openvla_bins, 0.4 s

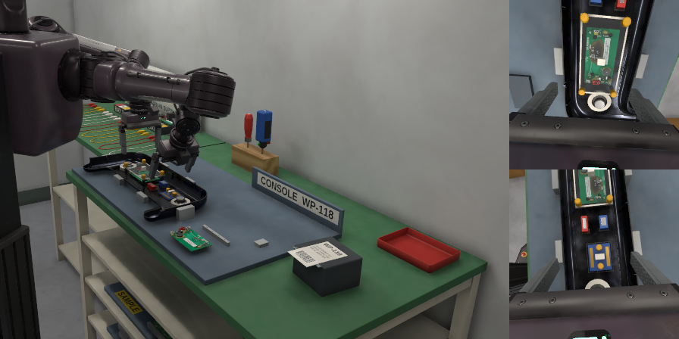R -251 5 1589, -33 67 67, 80 -17 57, 110. L -377 -73 1768, -4 94 34, -80 17 -57, 110. Base. Camera 664, 4 -94 -34

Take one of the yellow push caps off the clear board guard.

128 128 129 128 128 128 129 127 150 167 128 126 127 129 128 128 128
